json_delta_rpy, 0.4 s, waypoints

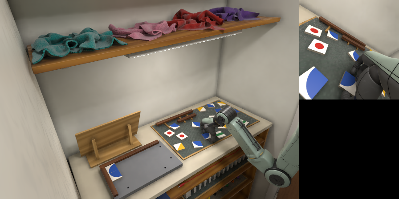R 504 114 12, 0 0 -100, 97 -26 0, 34, tips 21 20 134, 21 93 135, 8 53 90, -14 49 80. Camera -152 783 769, 79 -38 -48, -46 -89 -6

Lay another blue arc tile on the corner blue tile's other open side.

{"arm": {"position": {"x": 0.0, "y": 0.0, "z": -12.0}, "rotation": {"roll": 0.2, "pitch": 0.4, "yaw": 0.5}, "grip": 0.21, "thumb": {"thumb_x": 0.8, "thumb_y": 3.0, "thumb_z": -2.0}, "index": {"index_x": 0.9, "index_y": -4.6, "index_z": -3.1}, "middle": {"middle_x": 0.0, "middle_y": 0.3, "middle_z": -1.2}, "ring": {"ring_x": 0.0, "ring_y": 0.0, "ring_z": -1.0}}}
